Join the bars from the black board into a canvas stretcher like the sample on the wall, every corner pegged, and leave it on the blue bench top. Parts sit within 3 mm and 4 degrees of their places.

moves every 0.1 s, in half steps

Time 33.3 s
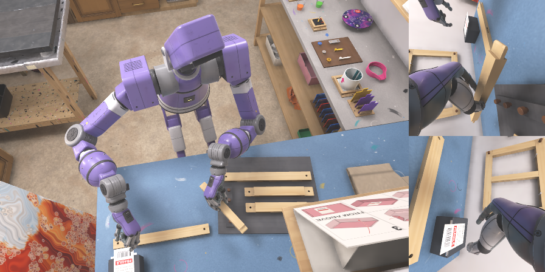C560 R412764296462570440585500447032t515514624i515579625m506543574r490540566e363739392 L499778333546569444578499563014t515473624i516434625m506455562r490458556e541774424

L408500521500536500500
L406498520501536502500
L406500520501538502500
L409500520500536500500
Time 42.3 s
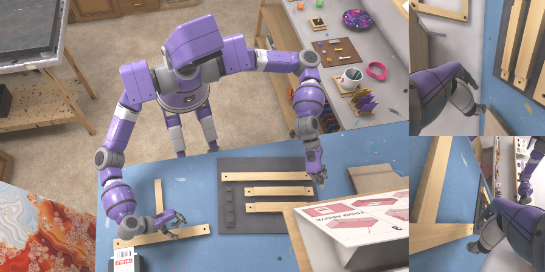C560 R459787313561571464551500586031t515515624i515578625m506543574r490540566e390751373 L602765356565571473538500593024t515480624i515426625m506457574r490459566e593720464

B500502503
B502506514
B504512529
B507518545
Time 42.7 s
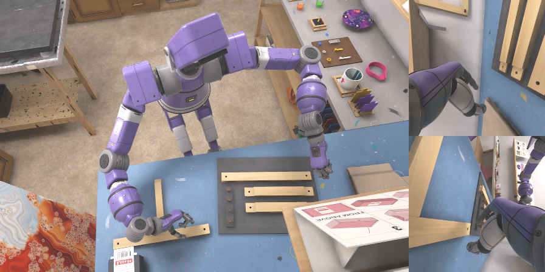C560 R470788312563571467547500588031t515515624i515578625m506543574r490540566e396751370 L611764364567571477532500595024t515480624i515426625m506457574r490459566e595720469

B509523557
B510527567
B510530572
B510531574
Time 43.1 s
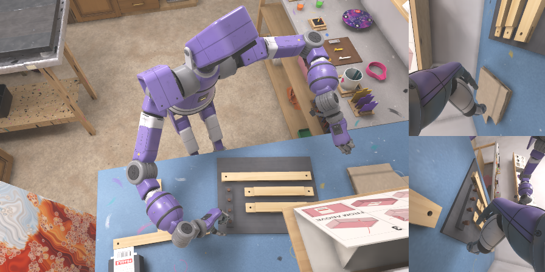C560 R511788316568571480529500596031t515515624i515578625m506543574r490540566e425751359 L639765393570571490514500599024t515480624i515426625m506457574r490459566e603720492

R498498501 B510531576
B510528572
B509524562
B507520550
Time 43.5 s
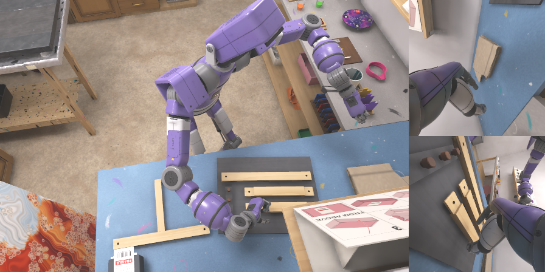C560 R551787328570571494509500600031t515515624i515578625m506543574r490540566e459751353 L661765429570571504494500600024t515480624i515426625m506457574r490459566e606720520

B506515537
B504510524
hold
hold
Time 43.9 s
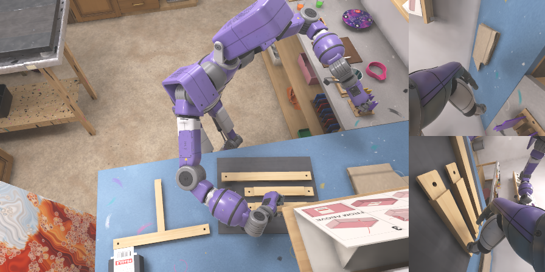C560 R562787333570571498504500600031t515515624i515578625m506543574r490540566e472751353 L666765441570571508488500599024t515480624i515426625m506457574r490459566e606720530

hold
hold
hold
hold
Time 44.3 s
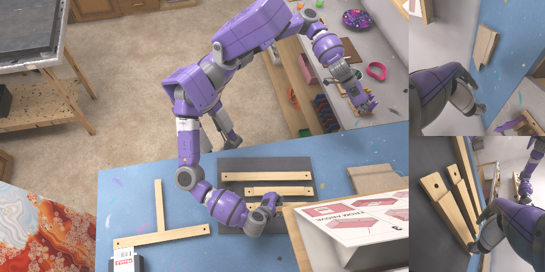C560 R561787333570571497504500600031t515515624i515578625m506543574r490540566e472751353 L666765440570571508488500599024t515480624i515426625m506457574r490459566e606720530

hold
hold
R506512505500498500500
R513526510500496500500
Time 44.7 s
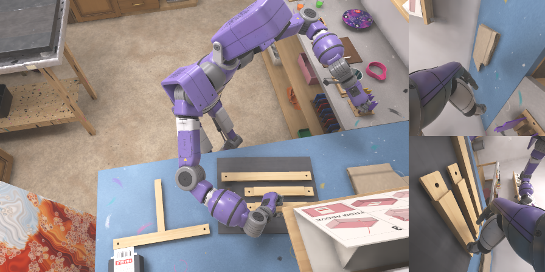C560 R562789333570571498503500600031t515515624i515578625m506543574r490540566e472751353 L665764440570571508488500599024t515480624i515426625m506457574r490459566e606720530

R515536513
R511538511499498498500
R505538506
R501536502500498500500
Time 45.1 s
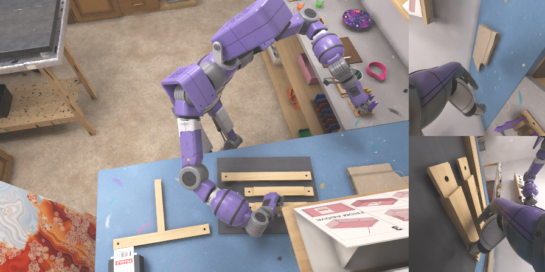C560 R564797335571570499501500600031t515515624i515578625m506543574r490540566e475754355 L665765440570571508488500599024t515480624i515426625m506457574r490459566e606720530

R500528500
R500518500t500503500i500497500
R500510500t500505500i500495500
Ri500495500
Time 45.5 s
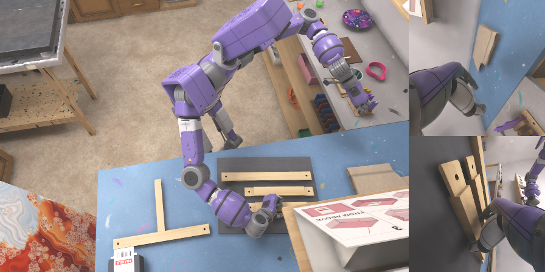C560 R564800335571571500501500600026t515518624i515575625m506543574r490540566e477755356 L666765440570571508488500599024t515480624i515426625m506457574r490459566e606720530

Rt500504500i500495500
R500500500t500504500i500499500
Ri500501500
Ri500495499
R500498500t501508498i501488498m500500498r500500498
R500492500t501515496i502482496m500500497r500500497
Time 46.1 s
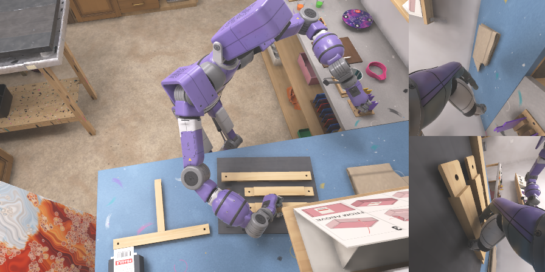C560 R564800335571571500501500600022t515521624i515572625m506543574r490540565e477755356 L666765440570571508488500599024t515480624i515426625m506457574r490459566e606720530

R500482500t501517496i502483496m500500497r500500497
R500470500t501518496i502483496m500500497r500500497
R500462500m500500497r500500497
R500448500500502500500t501517496m500500497r500500497
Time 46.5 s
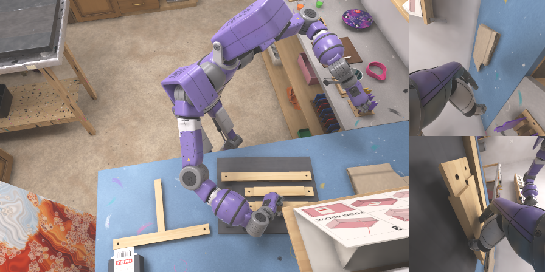C560 R564795335571571499501500600020t515522624i515571625m506543570r490540561e475754355 L666765440570571508488500599024t515480624i515426625m506457574r490459566e606720530

R500436500500506500500m500500497r500500497
R504440502500516500500
R505454504500528500500m500500497r500501498e458490495
R511464507500534500500
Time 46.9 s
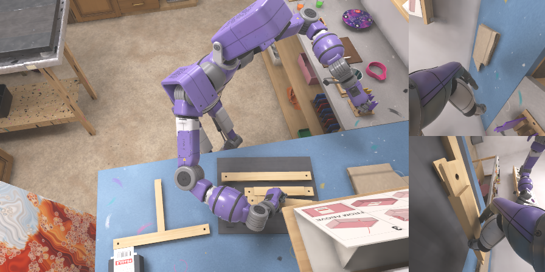C560 R565783335570571491512500599020t515522624i515571625m506543566r490541558e470751353 L666765440570571508488500599024t515480624i515426625m506457574r490459566e606720530

R517468509500536500500
R527478512500536500500m500501498r500501499
R534486511500536500500
R537494512502536499500
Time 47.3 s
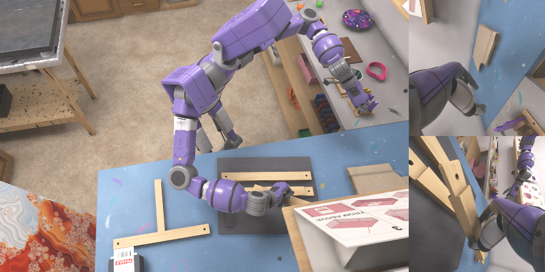C560 R570779337565571473538501593021t515522624i515571625m506544564r490542557e465751354 L666765440570571508488500599024t515480624i515426625m506457574r490459566e606720530

R540496512500536497500m500501499r499501499
R540498512499536498500
R537498512500534500500
R531498511500528500500
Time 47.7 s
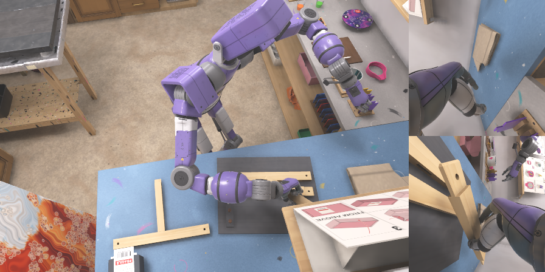C560 R577778338556571457560500580021t515522624i515571625m506545563r489543556e468753355 L666765440570571508488500599024t515480624i515426625m506457574r490459566e606720530

R525498509499522498500
R514498505499514498500
hold
R500500500
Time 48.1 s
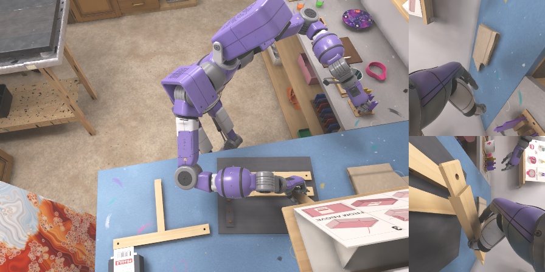C560 R581778339551571451569501573021t515522624i515571625m506545563r489543556e470755356 L666765440570571508488500599024t515480624i515426625m506457574r490459566e606720530

hold
B500500499
B498500493
B494500483
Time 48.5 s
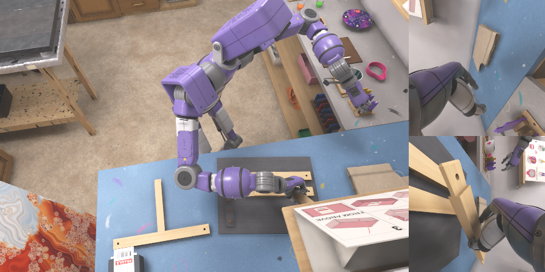C560 R580778339551571451569501572021t515522624i515571625m506545563r489543556e469755356 L665765439570571508489500599024t515480624i515426625m506457574r490459566e606720529

B490500470
B486500457
B483501446
B480501436
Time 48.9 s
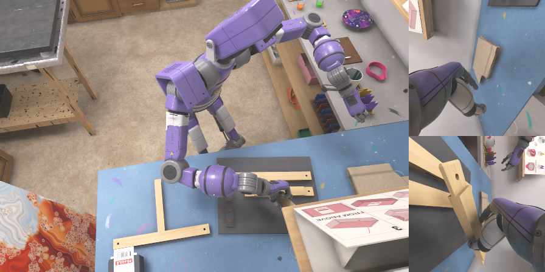C560 R561778334545571445577500564021t515522624i515571625m506545563r489543556e453755363 L658765424571571500500500600024t515480624i515426625m506457574r490459566e609720520

B477501429
B475501424
Rt500517496 B475502421
B475502420
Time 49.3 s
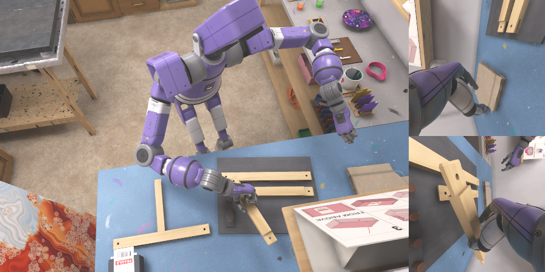C560 R525778330532571437589500546021t515522624i515571625m506545563r489543556e426755383 L638764398569571485521500598024t515480624i515426625m506457574r490459566e612720502

B475502421
B477502426
B479501432
B480501437
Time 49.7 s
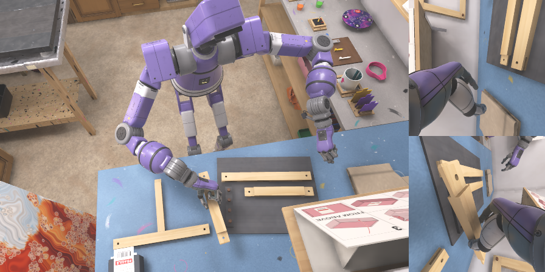C560 R489778335518571431597500526021t515522624i515571625m506545563r489543556e404755407 L614764376564571470542500591024t515480624i515426625m506457574r490459566e611720483

B483501448
B487501460
B491500472
B496500485
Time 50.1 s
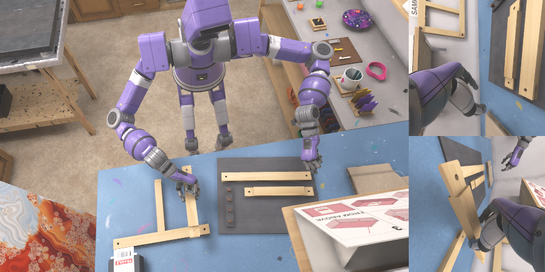C560 R469778341509571430599500513021t515522624i515571625m506545563r489543556e393755424 L598764366560571462553500585024t515480624i515426625m506457574r490459566e609720473

hold
hold
hold
hold
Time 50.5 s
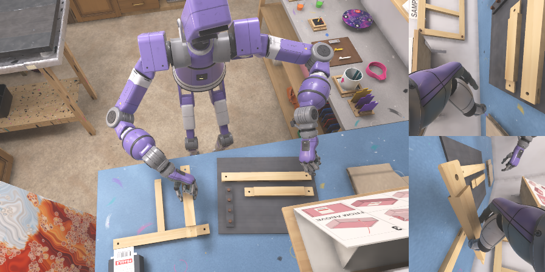C560 R467778341508571430599501512021t515522624i515571625m506545563r489543556e393755424 L597765365559571462554500584024t515480624i515426625m506457574r490459566e608720472

hold
hold
hold
R507510515
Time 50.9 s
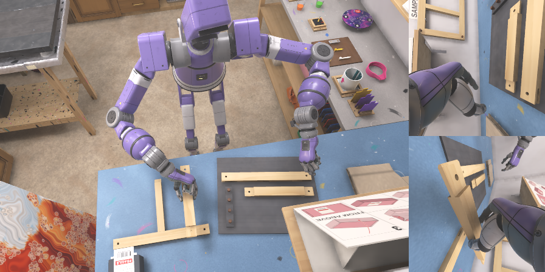C560 R467778341508571430599501512021t515522624i515571625m506545563r489543556e393755424 L597765365559571462554500584024t515480624i515426625m506457574r490459566e608720472

R516524533
R525540549500498500500
R530550558
R532558561500496500500
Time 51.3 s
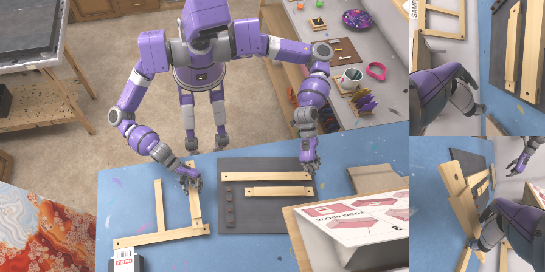C560 R473787352509571430599501513021t515522624i515572625m506545563r489543556e392759430 L597765365559571462554500584024t515480624i515426625m506457574r490459566e608720472

R529560556
R523558543
R514552527
R504540512
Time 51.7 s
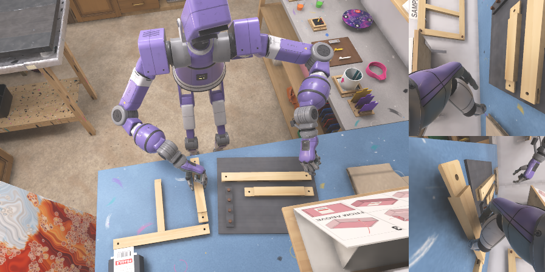C560 R477798359510571430599500514021t515522624i515572625m506545563r489543556e394765436 L597765365559571462554500584024t515480624i515426625m506457574r490459566e608720472

R501532504
R501522502
R502512499
R502506493
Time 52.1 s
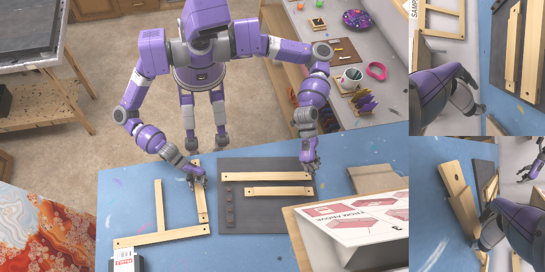C560 R477802360510571430599500514021t515522624i515571625m506545563r489543556e394766437 L597765365559571462554500584024t515480624i515426625m506457574r490459566e608720472

R502500486
R501500479
R502500473
R504500469
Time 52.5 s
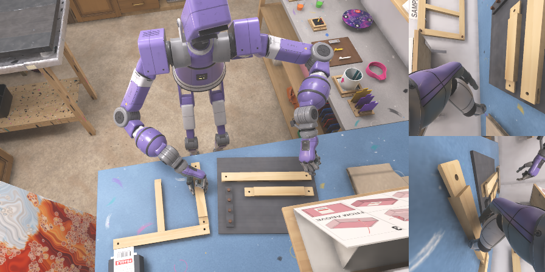C560 R478802355510571430599501514021t515522624i515571625m506545563r489543556e396766434 L597765365559571462554500584024t515480624i515426625m506457574r490459566e608720472

R504500466
R504500469
R502500476
R501500482
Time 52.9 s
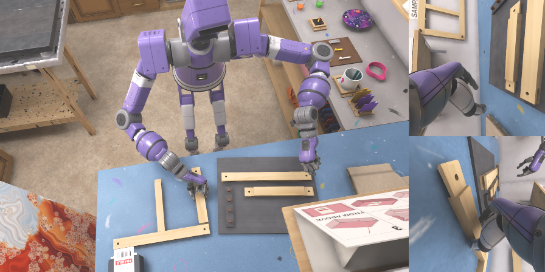C560 R478802349510571430599501515021t515522624i515571625m506545563r489543556e399765430 L597765365559571462554500584024t515480624i515426625m506457574r490459566e608720472

R500500487
R499500493
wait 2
Rt501513497i502487497
Rt500504499i500496499
Rt500499500i500501500
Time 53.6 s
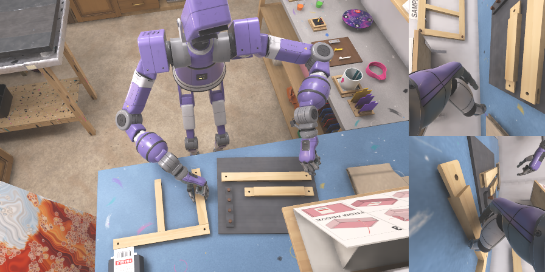C560 R478803348510571430599500515022t515521624i515572625m506545563r489543556e400764429 L597765365559571462554500584024t515480624i515426625m506457574r490459566e608720472

Rt500499500i500501500
Rt500498500i500502500
Rt500498500i500502500
Rt500495500i500505500m500499502r500499502
Rm500499505r500499505
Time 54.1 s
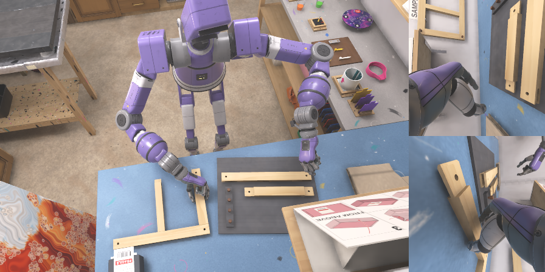C560 R478803348510571430599501514029t515517624i515577625m506544564r489542557e400764429 L597765365559571462554500584024t515480624i515426625m506457574r490459566e608720472

Rm500500506r501497506
Rm500500506r501498506
R500498500m500500506r501499505
R500492500m500499505
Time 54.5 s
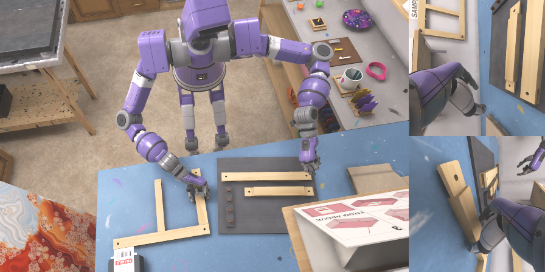C560 R478802348510571430599500515031t515515624i515579625m506544572r490540564e400764429 L597765365559571462554500584024t515480624i515426625m506457574r490459566e608720472

R500484500
R500472500r500500501
R500460500
R500442500
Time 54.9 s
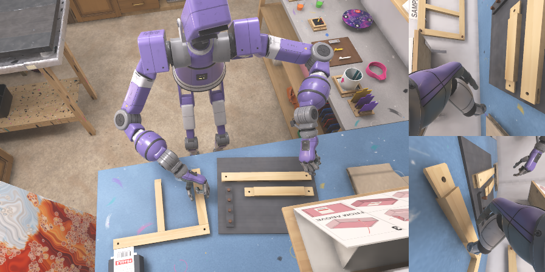C560 R478796348510571430599501514031t515515624i515579625m506543574r490540566e399763428 L597765365559571462554500584024t515480624i515426625m506457574r490459566e608720472

R499428498500502500500
R496410498500510500500
R492404499500520500500
R472404497500528500500t500499500
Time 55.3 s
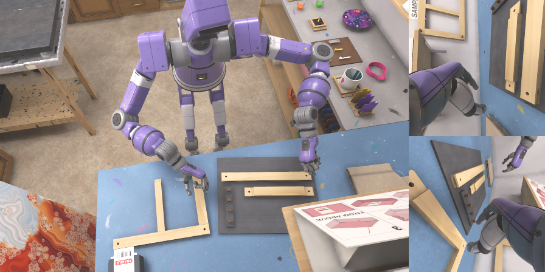C560 R477777348503570429600500505031t515515624i515579625m506543574r490540566e397759425 L597765365559571462554500584024t515480624i515426625m506457574r490459566e608720472

R449418494500530500500
R425440492500530500500e470484511
R410462492500530500500
R403482489500528500500
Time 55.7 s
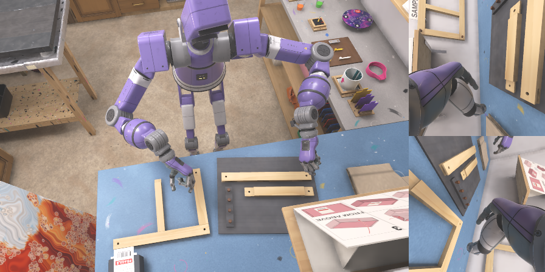C560 R460765346488570430599500483032t514514624i515579625m506543574r490540566e391756427 L597765365559571461554500584024t515480624i515426625m506457574r490459566e608720472

R399488487500528500500 L496500498500498500500t500504500i500497500
R396494487500530500500 L478504492500492500500i500496500
R399496487500530500500 L455508482500484500500
R399498487501530502500 L435520472500474500500t500502500
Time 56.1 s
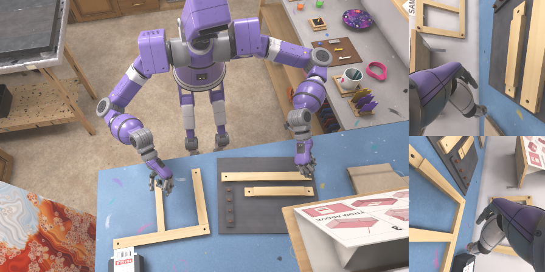C560 R438764344474571434593500463032t514514624i515579625m506543574r490540566e382751434 L591766363562571466547500588029t515484624i515422625m506457574r490459566e607724468

R399500487501530502500 L422530465500466500500
R399500487500528500500 L417544466502462499500
R397500489500528500500 L420556466500460497500
R396500487500530500500 L425566469499460498500
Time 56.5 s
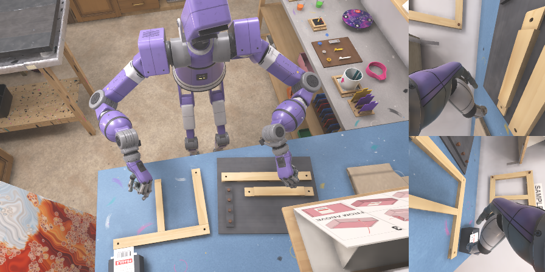C560 R416764342461571441583500445032t514514624i515579625m506543574r490540566e374747441 L575776357569571484522500598030t515485624i515422625m506457574r490459566e596739449

R401500486500530500500 L432570472500462500500e417558420
R416500490498526501500 L446562476502470499500
R439500494498518501500e491496512 L464546483500478497500
R465500497e498500507 L479528493499488498500
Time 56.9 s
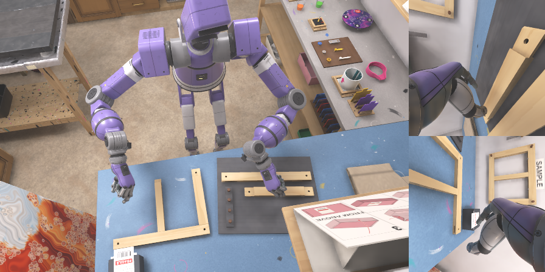C560 R400764341452571448573500432032t514514624i515579625m506543574r490540566e371744445 L565787353571571499502500600030t515485624i515422625m506457574r490459566e581748436

R487500500501504502500
L500500500500500500500
hold
hold
hold
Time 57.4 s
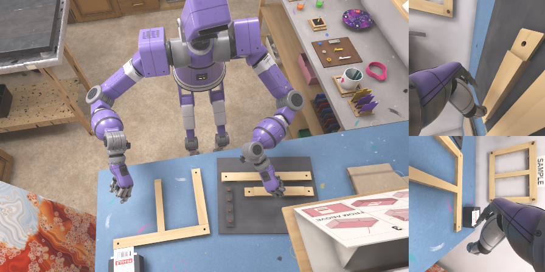C560 R399764341451571449573501431032t514514624i515579625m506543574r490540566e371744445 L565788353571571499501500600030t515485624i515422625m506457574r490459566e579749436

L499514498
L498528497
L498536497
L499534498
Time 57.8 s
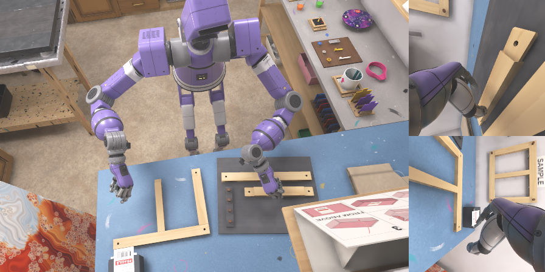C560 R399764341451571449573501431032t514514624i515579625m506543574r490540566e371744445 L565793353571571499501500600030t515485624i515422625m506457574r490459566e578751436

L497536500
L500534500
L500528500
L500520500t500497500i500502500
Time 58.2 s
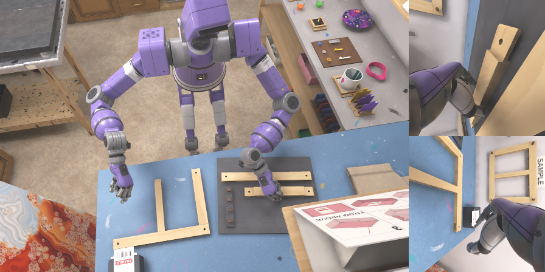C560 R399764341451571449573501431032t514514624i515579625m506543574r490540566e371744445 L564800353571571499501500600030t515485624i515422625m506457574r490459566e576754436

L500510500t500495500i500505500
L500504500
Lt500496500i500504500
Lt500501500i500504500
hold
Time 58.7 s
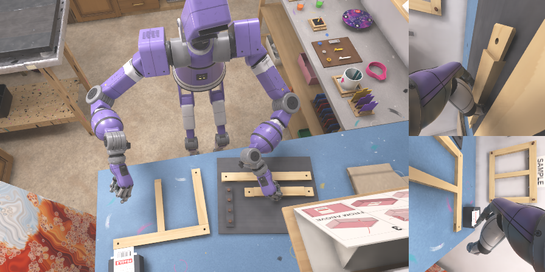C560 R399764341451571449573501431032t514514624i515579625m506543574r490540566e371744445 L564800353571571499501500600024t515481624i515428625m506457574r490459566e576754437

Lt500497500i500502500
Lt501489499i501508499m500500498r500500498
L500492500t501483497i501514497m500500497r500500497
L500484500t501483497i502516496m500500497
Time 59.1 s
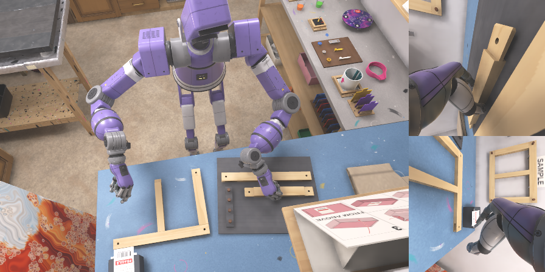C560 R399764341451571449573501431032t514514624i515579625m506543574r490540566e371744445 L564800353571571499501500600021t516479624i515429625m506457572r490459564e576754437

L502472499t501482496i502518495m500500497r500500497
L500464500m500500497r500500497
L500446500m500500497e514478492
R504500499 L498434497500502500500m500500497r500500497e514472489
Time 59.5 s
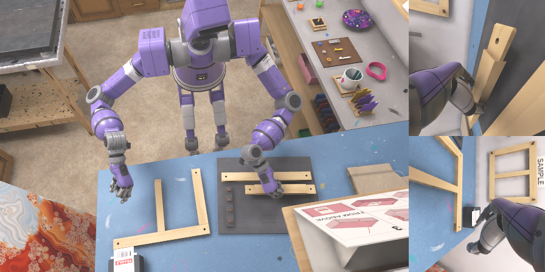C560 R399764341451571449573501431032t514514624i515579625m506543574r490540566e371744445 L565790352571571499502500600021t516479624i516429625m506457568r490459561e578751436

R522496496500494500500 L486426485500512500500e512470486
R547492492499488498500 L471430472500522500500m500500497r500499497e506472482
R573492489499482498500 L454452454500528500500
R591490487500480500500 L442476441500530500500m500500497r500499498
